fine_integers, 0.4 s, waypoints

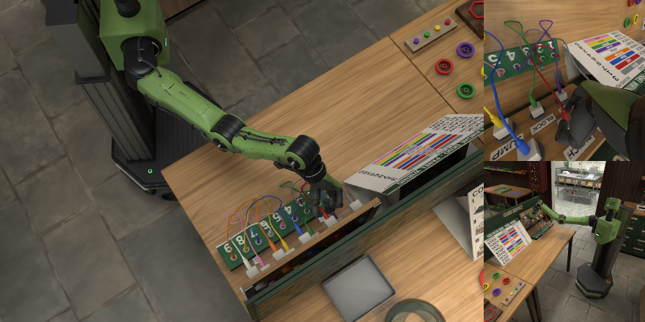R 566 -659 1042, -2 -86 -51, 68 37 -64, 9, tips 18 30 106, 18 64 107, 7 43 74, -10 40 66. Base. Camera 401 -1052 2512, -3 36 -93, 100 -6 -6
56574,-65884,104204,9078,22935,-13141,915,1770,2956,10647,1775,6434,10728,650,4308,7377,-987,3998,6604,0,0,0

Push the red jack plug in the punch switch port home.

56472,-66034,104010,9003,22963,-13212,417,1770,3456,10647,1775,6034,10828,649,4315,7395,-989,3997,6555,-1,0,-4
